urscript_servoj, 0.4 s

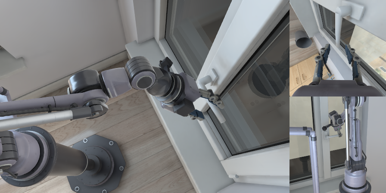R joints 5 5 126 -24 54 99, 492 -121 1007, 55 -38 -74, 80 1 59, 48. Camera 305 -203 1611, 10 28 -95, 90 -43 -4
servoj([0.0874, 0.0899, 2.1938, -0.4158, 0.9455, 1.7356])
rq_move(140)

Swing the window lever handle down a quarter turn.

servoj([0.1044, 0.1485, 2.2382, -0.4038, 0.9397, 1.7173])
